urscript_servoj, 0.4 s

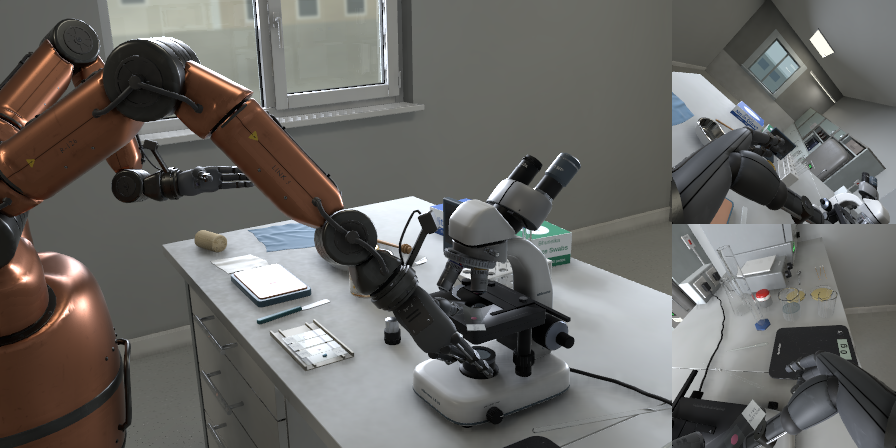R joints 18 41 -26 88 -28 -2 122, 570 -535 150, 81 15 -56, -18 -86 -48, 61, tips 13 -11 103, 12 89 104, 5 36 62, -8 34 55. L joints 23 37 5 136 -53 -75 85, 468 101 262, 33 -94 11, -94 -32 9, 81, tips 13 10 103, 18 -89 104, 3 -89 105, -11 -90 102. Torso joints 234. Camera 61 -1190 573, 42 86 -30, 89 -46 -5
servoj([0.3088, 0.7239, -0.4622, 1.5411, -0.4865, -0.0279, 2.1379]) # right
rq_move(64) # right
set_thumb([0.013, -0.011, 0.103]) # right
set_index([0.012, 0.089, 0.104]) # right
set_middle([0.005, 0.036, 0.062]) # right
set_ring([-0.008, 0.034, 0.055]) # right
servoj([0.4004, 0.6465, 0.0837, 2.3817, -0.9247, -1.3009, 1.4825]) # left
rq_move(0) # left
set_thumb([0.013, 0.010, 0.103]) # left
set_index([0.018, -0.089, 0.104]) # left
set_middle([0.003, -0.089, 0.105]) # left
set_ring([-0.011, -0.090, 0.102]) # left
set_torso([0.234])

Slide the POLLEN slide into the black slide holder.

servoj([0.4443, 0.7208, -0.2608, 1.4252, -0.3752, 0.2412, 2.1840]) # right
set_index([0.013, 0.089, 0.104]) # right
